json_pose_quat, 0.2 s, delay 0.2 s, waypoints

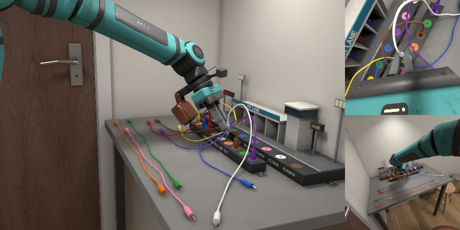R 744 101 66, 38 -43 -82, -75 -66 0, 10. Camera 292 -757 342, 31 92 -25, 95 -32 1
{"arm": {"position": [0.744, 0.101, 0.066], "rotation": [0.123, 0.867, -0.396, 0.275], "gripper": 0.010}}

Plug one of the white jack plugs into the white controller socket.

{"arm": {"position": [0.735, 0.113, 0.064], "rotation": [0.123, 0.868, -0.396, 0.274], "gripper": 0.000}}
